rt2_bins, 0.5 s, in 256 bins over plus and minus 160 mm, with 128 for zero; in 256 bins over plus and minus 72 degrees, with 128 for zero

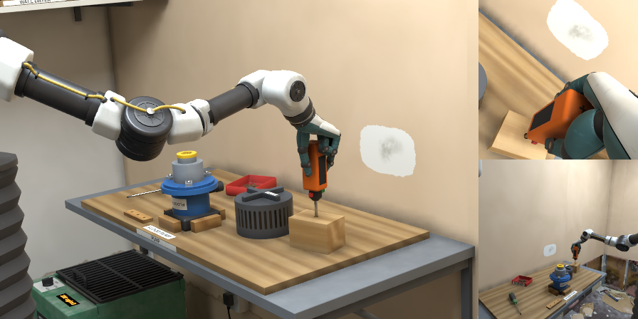R 491 -655 202, 3 5 -100, 93 -36 1, 35, tips 10 20 124, 23 69 125, 7 71 126, -10 43 56, -22 42 51. Base. Camera -1112 -1277 640, 87 44 -23, 43 -90 -7

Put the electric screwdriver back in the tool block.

0 128 128 118 128 128 128 201 126 112 137 129 136 131 128 136 131 128 128 128 128 128 128 128 128 128
